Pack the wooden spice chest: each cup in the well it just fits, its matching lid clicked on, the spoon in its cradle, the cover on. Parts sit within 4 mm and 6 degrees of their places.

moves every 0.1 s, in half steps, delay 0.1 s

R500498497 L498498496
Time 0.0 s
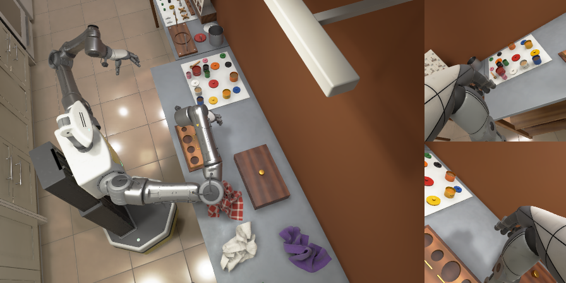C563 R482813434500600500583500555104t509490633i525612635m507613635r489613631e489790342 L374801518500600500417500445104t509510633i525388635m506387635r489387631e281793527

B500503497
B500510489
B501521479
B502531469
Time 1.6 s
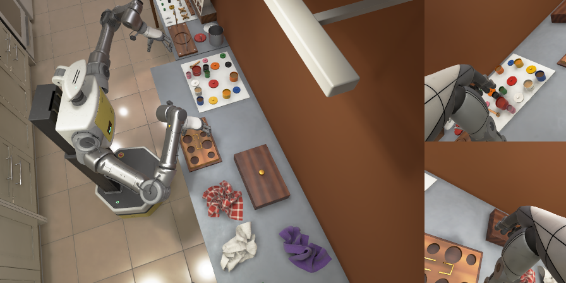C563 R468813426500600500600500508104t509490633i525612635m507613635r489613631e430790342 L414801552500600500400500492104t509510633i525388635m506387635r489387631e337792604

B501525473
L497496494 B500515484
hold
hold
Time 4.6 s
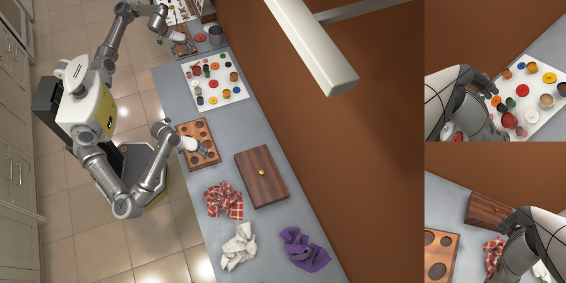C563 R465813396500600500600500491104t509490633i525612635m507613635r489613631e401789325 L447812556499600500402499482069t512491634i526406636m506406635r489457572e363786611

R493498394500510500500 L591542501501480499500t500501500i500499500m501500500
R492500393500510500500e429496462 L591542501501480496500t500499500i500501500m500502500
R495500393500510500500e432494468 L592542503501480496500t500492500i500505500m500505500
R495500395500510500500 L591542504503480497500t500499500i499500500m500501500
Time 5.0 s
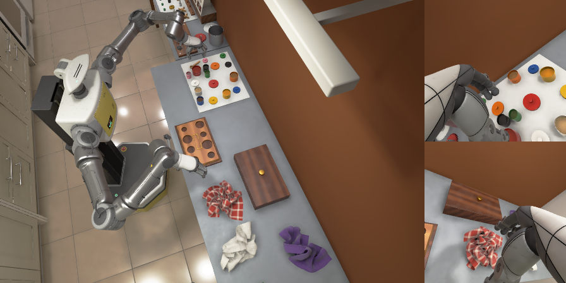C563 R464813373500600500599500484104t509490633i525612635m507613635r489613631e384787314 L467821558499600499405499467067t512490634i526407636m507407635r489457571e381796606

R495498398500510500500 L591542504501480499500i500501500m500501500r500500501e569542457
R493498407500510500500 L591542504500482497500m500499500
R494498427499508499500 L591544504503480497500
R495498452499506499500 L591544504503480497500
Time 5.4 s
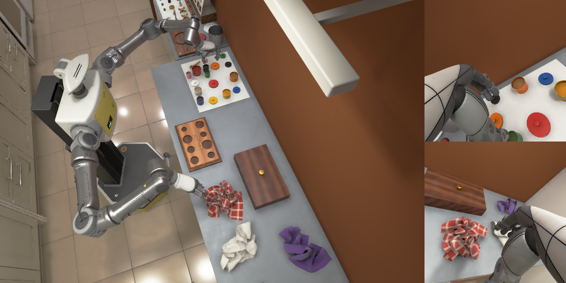C563 R464813351499600501597501476104t509490633i525612635m507613635r489613631e369783309 L487831559498600499411498454063t512488634i525409635m507410635r489457571e396804596

R498498479 L591542504501480496500
R498498496 L589544506501480496500
L585548504503480497500e560522431
L575552503503482497500
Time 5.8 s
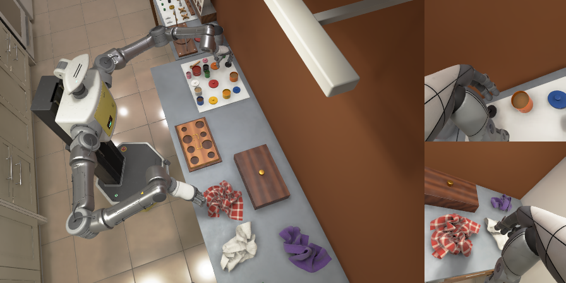C563 R464813344500600500597500474104t509490633i525612635m507613635r489613631e365781308 L508841560499600499419498441063t512489634i526409635m507410635r489457572e410807584

L552556502501488496500
L531556501501494496500
L514550502
L504540501
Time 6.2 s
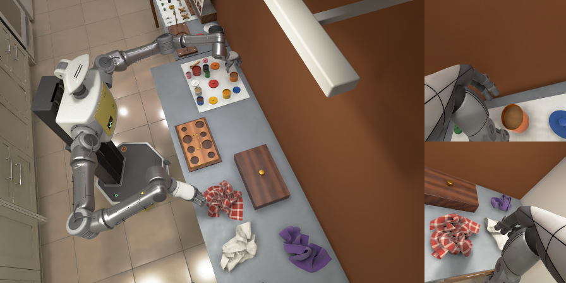C563 R464813344500600500597500474104t509490633i525612635m507613635r489613631e365781308 L520853561499600500425499434063t512489634i526409635m507410635r489457572e418811574

L499522501
L497506500
hold
hold
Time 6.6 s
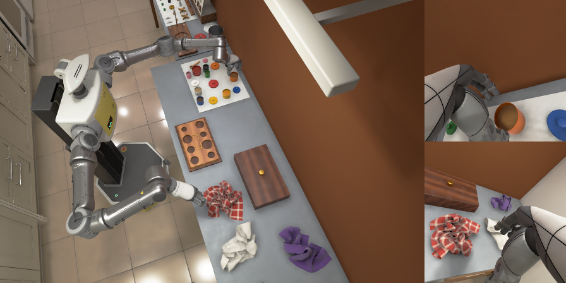C563 R464813344500600500597500474104t509490633i525612635m507613635r489613631e365781308 L521858561500600500425500434063t512489634i526409635m507410635r489457572e418814573

hold
hold
R496496502 L496496502
R494496503
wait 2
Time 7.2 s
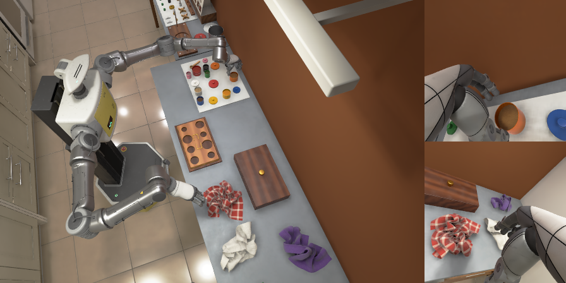C563 R463813344500600500597500474104t509490633i525612635m507613635r489613631e365781308 L521858561500600500425500434063t512489634i526409635m507410635r489457572e418814573

L499514501
L499528501
L497536500
L497534500
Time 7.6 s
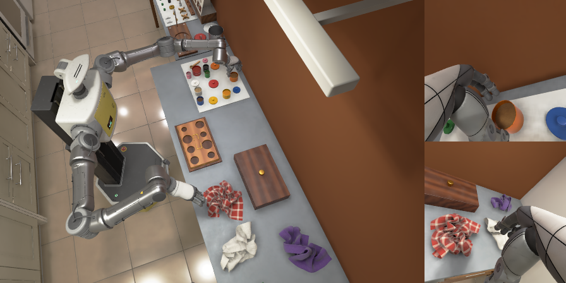C563 R463813344500600500597500474104t509490633i525612635m507613635r489613631e365781308 L521862561500600500425500434063t512489634i526409635m507410635r489457572e418815573

L497528500
L499520501
hold
L497500500
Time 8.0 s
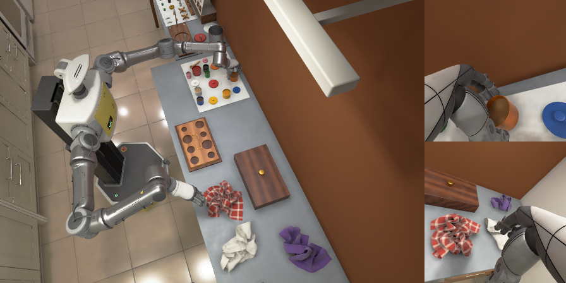C563 R463813344500600500597500474104t509490633i525612635m507613635r489613631e365781308 L521868561500600500425500434063t512489634i526409635m507410635r489457572e418818572

L497498500
hold
L499498501500498500500t500498500i500502500m500502500
Lt501495500i500505500m500505500
L497498500500498500500
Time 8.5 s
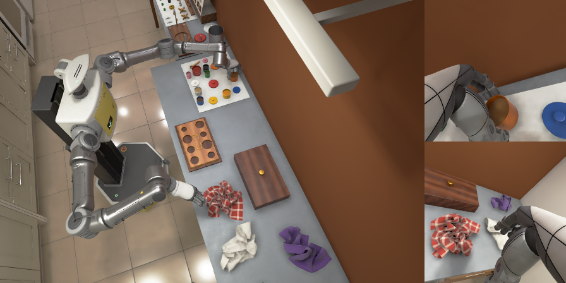C563 R463813344500600500597500474104t509490633i525612635m507613635r489613631e365781308 L521868561500600500426500433062t512488634i526410635m507410635r489457572e418818572

Lt501495500i500505500m500505500
Lt501496500i500505500m500505500
Lt501496500i500505500m500505500
Lt500501500i500501500m500501500
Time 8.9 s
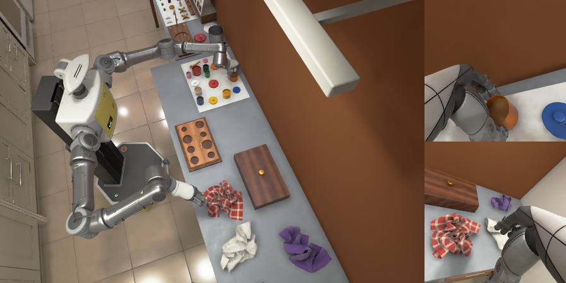C563 R463813344500600500597500474104t509490633i525612635m507613635r489613631e365781308 L521868561500600500426500433051t513484634i526416636m507416635r489457572e418818572

Lt500494499i500502499m500502499r500500499
Lt501488498i499504499m500504498r500500497
Lt501483498i499507499m500507498
L496494502t501485498r500500497
L496474502t501485498i499509499m500508498r500500497e504498496
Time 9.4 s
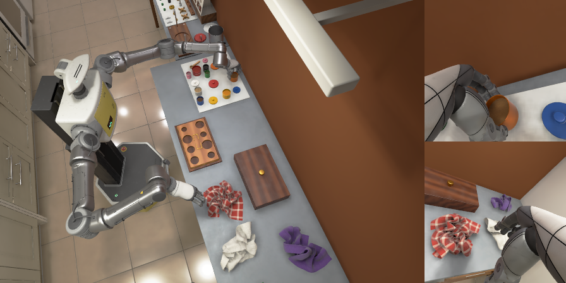C563 R463813344500600500597500474104t509490633i525612635m507613635r489613631e365781308 L521868561500600500426500433049t513482634i525417635m507417635r489457569e418818572

L496450499500502500500t501485498r500500497
L485434481500506500500t501485498r500500497
L471430458499508499500t501485498r500499497
L454454434497512500500t501484498m500508499r500499497
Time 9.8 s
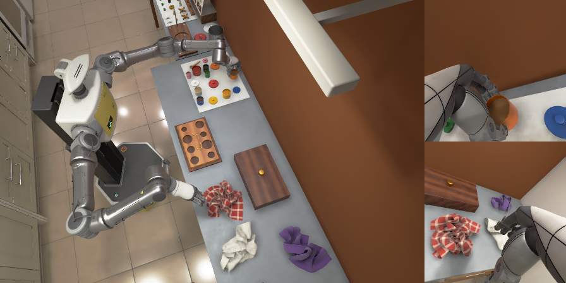C563 R463813344500600500597500474104t509490633i525612635m507613635r489613631e365781308 L520859559500600500425500434048t513482634i525417635m507417635r489457566e418815573

L445478421496518502500t501484498r500499497
L442494412494520500500t501484498r500499497e489522506
R499498501 L440500411494518500500t500484497
L440500411496518502500t500484497r500499498
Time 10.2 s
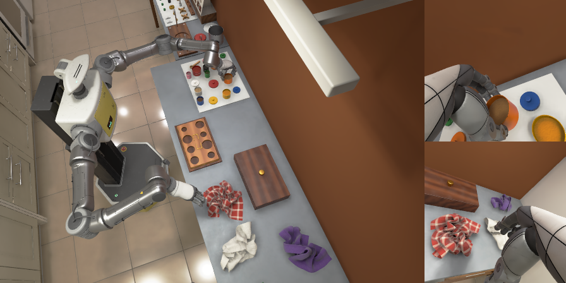C563 R463813344500600500597500474104t509490633i525612635m507613635r489613631e365781308 L510853543501600498417500443048t513482634i525417635m507418635r489455562e414815577

L440500411497518500500t500484497r500498499
L440500411497518500500t500484497
L439500409496518502500t500484497e508520483
L440500411496518502500t500484497e509524478
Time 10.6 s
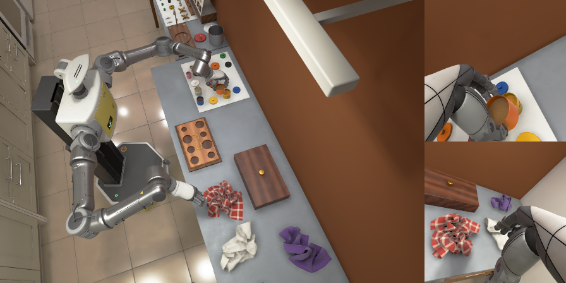C563 R463813344500600500597500474104t509490633i525612635m507613635r489613631e365781308 L497853523502600496411500455048t513482634i525417635m507418635r489453560e414818577

L440500411496518502500t500484498e512520475
L440500411494518500500t500484498e514516472
L440500411494518500500t500484498e517518467
L439498412497518500500t500484497e519516464
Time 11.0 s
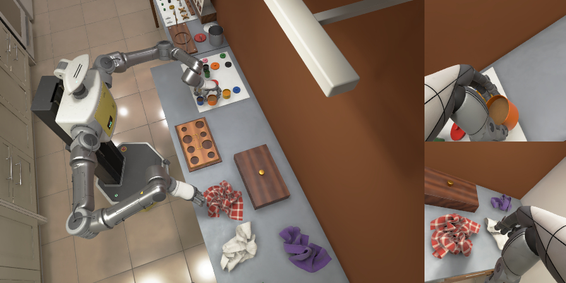C563 R463813344500600500597500474104t509490633i525612635m507613635r489613631e365781308 L485853503502600493405499467048t513482634i525417635m507418635r489453560e416822572

L439498412497518500500t500484497e524498465
L440498411496518502500t500484497e527486465
L442498412496518502500t500484497
L441498414496518499500t500484497e528492455
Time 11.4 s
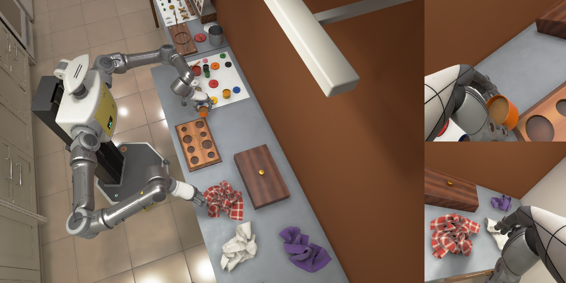C563 R463813344500600500597500474104t509490633i525612635m507613635r489613631e365781308 L472853483501600491402499480048t513482634i525417635m507418635r489453560e421822564

L441498414496518499500t500484497e530482452
L441496414497518500500t500484497m500508498e528492445
L442498415497518500500t500484498i500508499e522508437
L447508422496518499500t500484498e520500445
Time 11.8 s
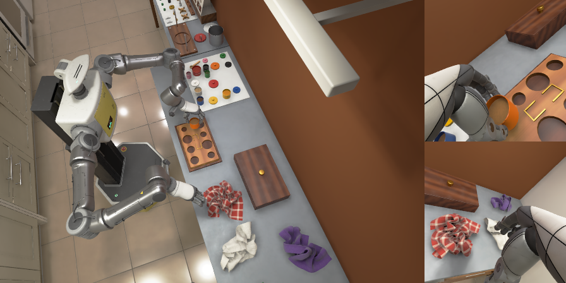C563 R463813344500600500597500474104t509490633i525612635m507613635r489613631e365781308 L460853463501599489400500494048t513482634i525417635m507418635r489453560e428820553

L456518433494516500500t500484497e516492455
L470530459497510500500t500484497e507502471
L485536484t500484497
L494524497t500484497
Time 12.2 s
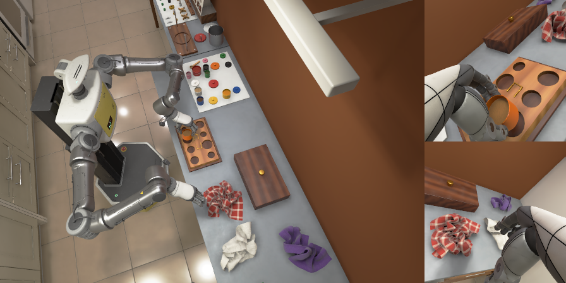C563 R463813344500600500597500474104t509490633i525612635m507613635r489613631e365781308 L451857448500599487400501505048t513482634i526418635m507418635r489453560e431820543

Lt500484497
Lt500484497
Lt500484498
L497498503t500484498
L499506504t500484498
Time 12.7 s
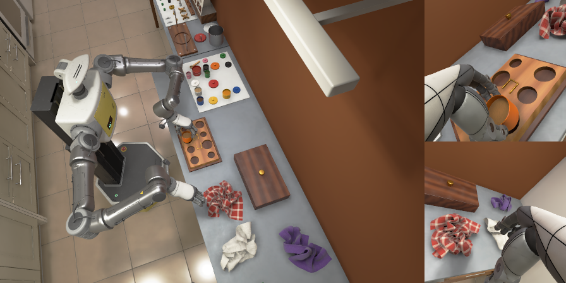C563 R463813344500600500597500474104t509490633i525612635m507613635r489613631e365781308 L450861448500599486400500505048t513482634i526418635m507418635r489453560e431822543

L497512506501500501500t500484497
L497512506t500484497
L499508504t500484497
L499506504t500484497
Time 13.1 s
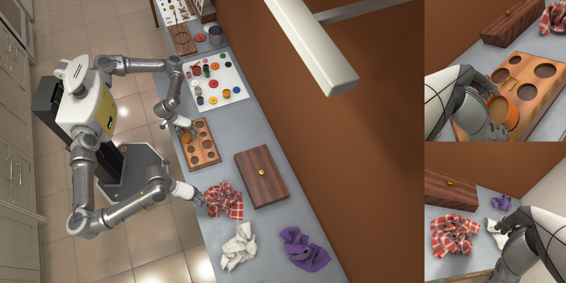C563 R463813344500600500597500474104t509490633i525612635m507613635r489613631e365781308 L450863448499599487400500505048t513482634i526418635m507418635r489453560e430823543

L497502506t500484497
L497504503507500498500t500484497
L498508496515500498500t500484497
L498510490520500499500t500485498
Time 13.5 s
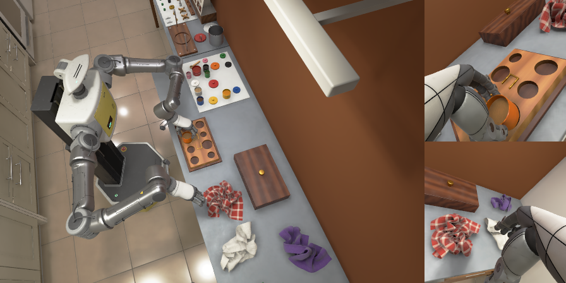C563 R463813344500600500597500474104t509490633i525612635m507613635r489613631e365781308 L450865449500600491400500505048t513482634i526417635m507418635r489453560e430823543

L497510492517500499500t500484498e515478462
L497506497510500498500t500484498e512476478
L499502501t500484497e507482493
L497500503t500484497e503490497
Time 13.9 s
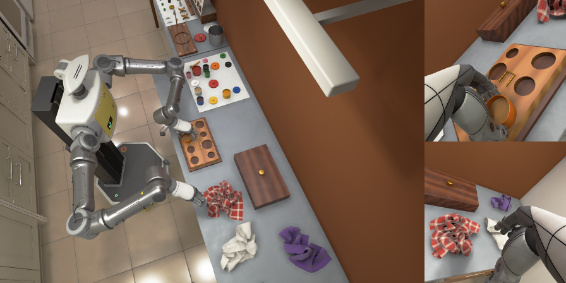C563 R463813344500600500597500474104t509490633i525612635m507613635r489613631e365781308 L450867447500600501400500505048t513482634i526418635m507418635r489453560e433819536

Lt500484497e501496499
Lt500484497
Lt500484497
L499498501t500488498i499506499m500506498
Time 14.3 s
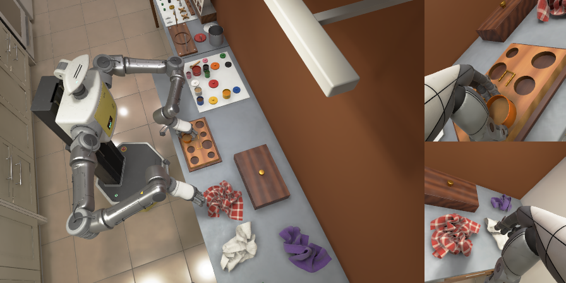C563 R463813344500600500597500474104t509490633i525612635m507613635r489613631e365781308 L450867447500600501400500505048t513482634i526418635m507418635r489453560e434817535

Lt500496500i500502500m500502500e501494496
L499498501500498500500t500501500i500499500m500499500e504486496
Le504488498
Li500499500m500499500
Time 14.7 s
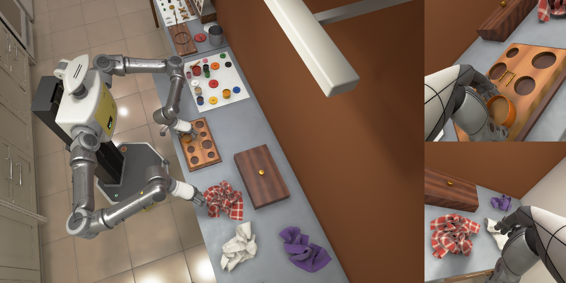C563 R463813344500600500597500474104t509490633i525612635m507613635r489613631e365781308 L450867447500600501400500504051t513483634i527417635m507417636r489453560e434815535

Lt500501500i500499500m500499500
Lt500502500i500497500m500497500
Lt499504500i500495500m500495500r500501503
Li499496500r500503506
Lt500502500r500503507
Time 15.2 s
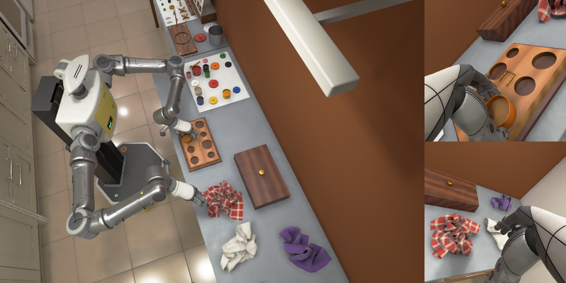C563 R463813344500600500597500474104t509490633i525612635m507613635r489613631e365781308 L450867447500600501400500504058t513486634i526412635m507412636r489454562e434815535

L497494503r500502507
L496476502r500501505e507472498
L499452504500502500500
L512434519r500500502
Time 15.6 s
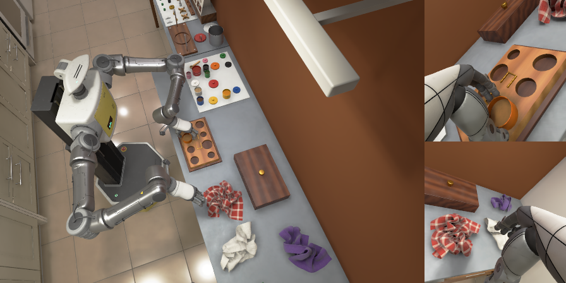C563 R463813344500600500597500474104t509490633i525612635m507613635r489613631e365781308 L450864447500600501400500504060t512488634i526411635m507411636r489457570e435812535

L526430540499498501500
L543452563499494501500
L558478579500492500500
L562494586500492500500e475496578
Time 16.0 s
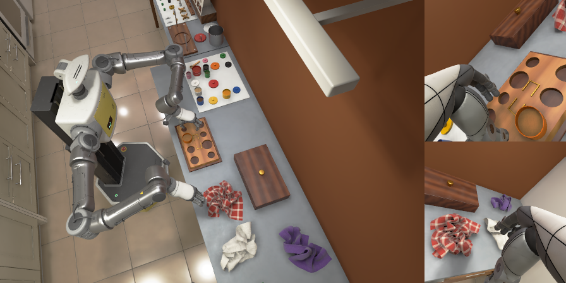C563 R463813344500600500597500474104t509490633i525612635m507613635r489613631e365781308 L457852458500600501400500502060t512488634i526411635m507411636r489457571e434803543

L562496586500492500500e474498571
L559498586500492500500e472498566
L559498586499492499500
L559498586499492499500
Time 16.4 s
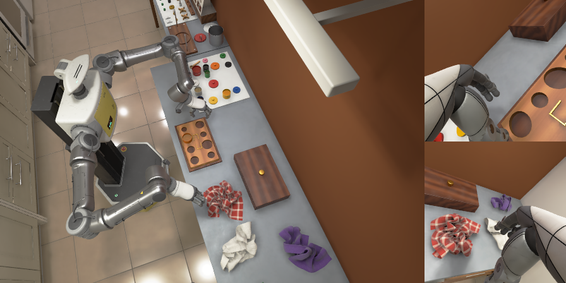C563 R463813344500600500597500474104t509490633i525612635m507613635r489613631e365781308 L471852476499600501400499496060t512488634i526411635m507411636r489457571e428801559

L561500585501490499500
L562500586501490499500
L561498588499492499500
L559498586499492499500
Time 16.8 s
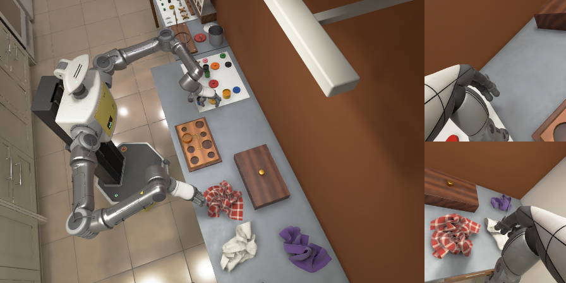C563 R463813344500600500597500474104t509490633i525612635m507613635r489613631e365781308 L485852495499600501401499490060t512488634i526411635m507411636r489457571e422800570

L559498586500492497500
L559500586499492499500
L559500586500492500500
L556506581501492499500
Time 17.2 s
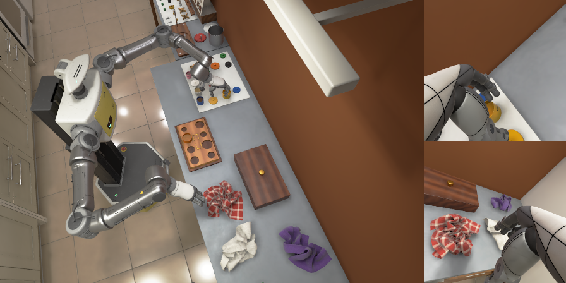C563 R463813344500600500597500474104t509490633i525612635m507613635r489613631e365781308 L497852511499600500401499485060t512488634i526411635m507411636r489457571e417799577

L552512571500492497500
L532524548
L514532523e500526497
L503522508
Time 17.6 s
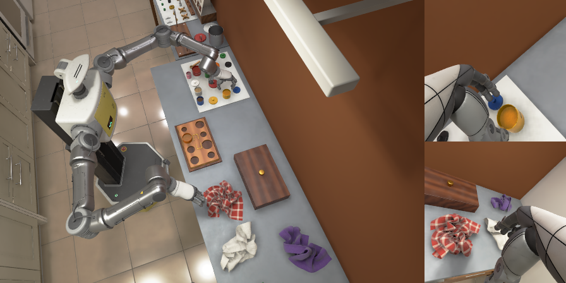C563 R463813344500600500597500474104t509490633i525612635m507613635r489613631e365781308 L508856527499600500402499480060t512488634i526411635m507411636r489457571e416800579

L499506501
hold
hold
L497514500
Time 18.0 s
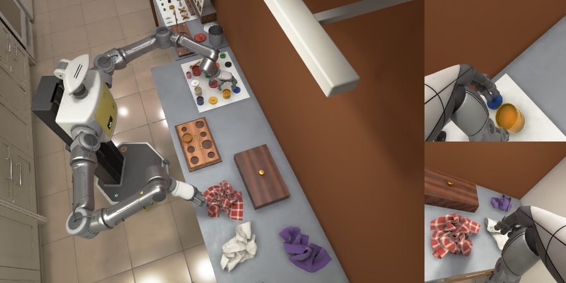C563 R463813344500600500597500474104t509490633i525612635m507613635r489613631e365781308 L508858527500600500402500480060t512488634i526411635m507411636r489457571e416802579

L499528499
L499536499
L497534500
L497528500
